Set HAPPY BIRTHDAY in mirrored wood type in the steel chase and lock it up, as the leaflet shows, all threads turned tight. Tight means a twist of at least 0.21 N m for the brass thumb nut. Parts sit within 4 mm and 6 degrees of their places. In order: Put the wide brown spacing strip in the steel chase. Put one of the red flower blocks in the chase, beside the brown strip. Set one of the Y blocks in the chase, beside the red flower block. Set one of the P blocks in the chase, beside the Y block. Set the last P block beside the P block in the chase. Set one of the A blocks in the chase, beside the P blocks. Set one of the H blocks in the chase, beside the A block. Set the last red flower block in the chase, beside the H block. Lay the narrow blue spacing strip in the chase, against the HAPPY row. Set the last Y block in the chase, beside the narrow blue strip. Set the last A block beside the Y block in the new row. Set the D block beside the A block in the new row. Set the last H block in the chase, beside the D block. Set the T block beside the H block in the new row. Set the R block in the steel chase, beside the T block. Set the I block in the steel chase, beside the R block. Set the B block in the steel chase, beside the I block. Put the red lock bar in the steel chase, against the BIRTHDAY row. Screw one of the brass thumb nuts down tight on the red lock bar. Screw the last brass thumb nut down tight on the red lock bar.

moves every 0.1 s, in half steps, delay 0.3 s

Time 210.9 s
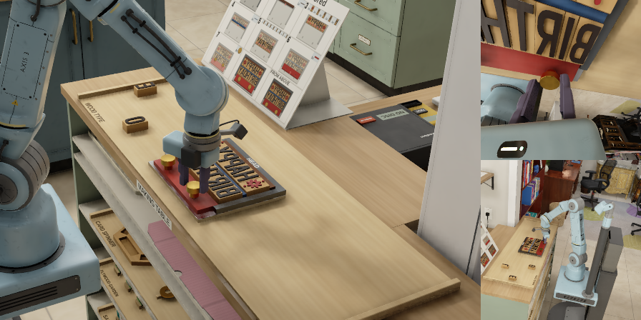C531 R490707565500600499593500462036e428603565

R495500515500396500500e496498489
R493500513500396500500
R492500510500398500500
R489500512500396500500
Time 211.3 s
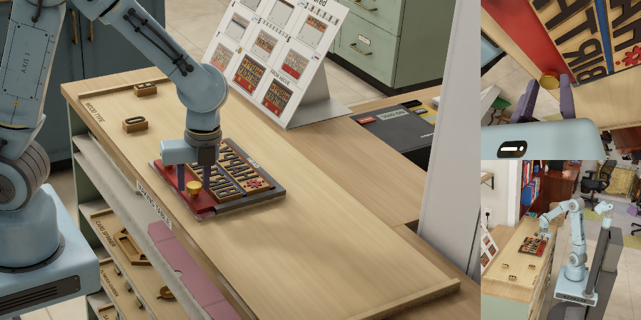C531 R490707569501600499591500541036e428603563

R486500507500398500500
R485500503500400500500
R485500501500402500500
R486500499500404498500
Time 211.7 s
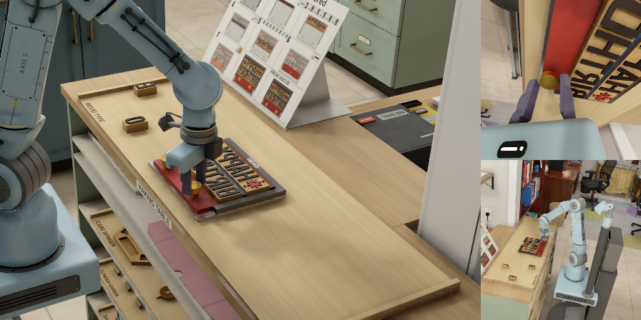C531 R488707571501600500535500594036e426603563

R486500497500406498500
R487498493500406500500
R490500492500404500500
R490500490500406500500
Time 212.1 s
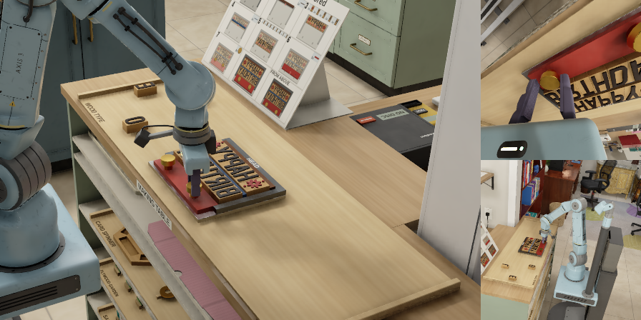C531 R485707571502600501471500596036e424602562

R492500490498410500500
R494500489500408500500
R497500487500406500500e497500485
R501500486500404500500
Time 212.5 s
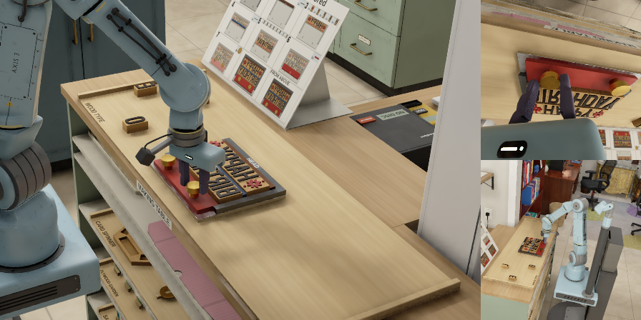C531 R483707569501600501411500546036e422602561

R503502484500402500500
R505502487500402500500
R506502489500402500500
R510500490500410500500
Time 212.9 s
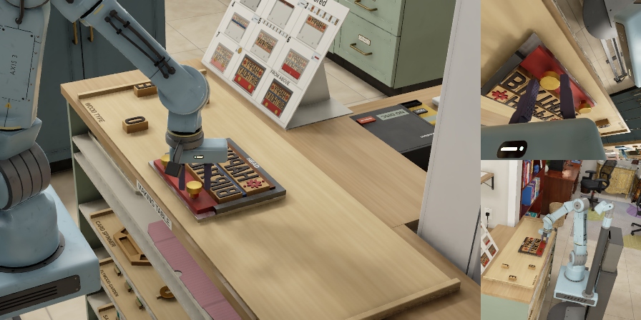C531 R483707566500600501401500483036e421602559

R507500495502448500500
R502500498502484500500
R500500500500498500500
hold
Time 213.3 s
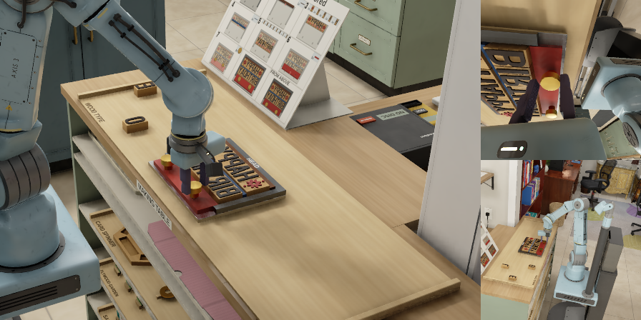C531 R484707564499600501435500424035e423603555

R500500500500500500465
R500500500
hold
hold
hold
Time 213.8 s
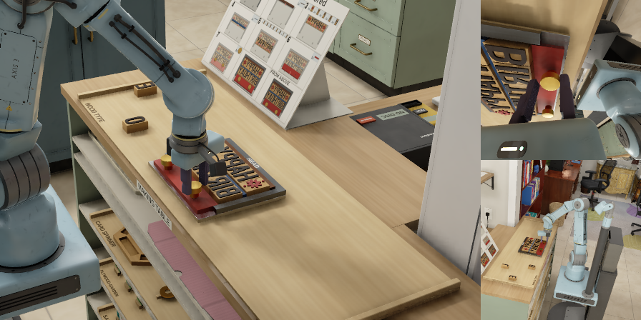C531 R484707564499600501436500423030e423603555

hold
R496500499500510500500
R495500503500548500500
R492500508500584500500
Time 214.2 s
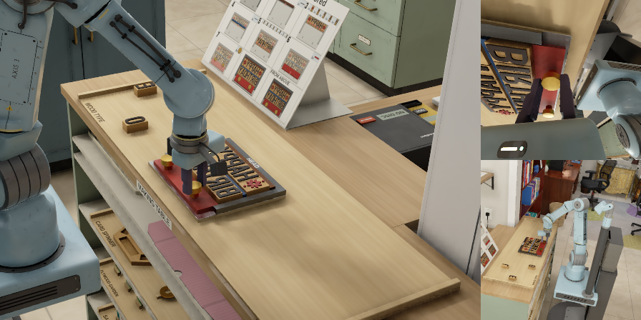C531 R485707564499600501436501423028e423603555

R494500511500598500500
R495500511500600500500
R497500512500598500500
R501500513500596500500
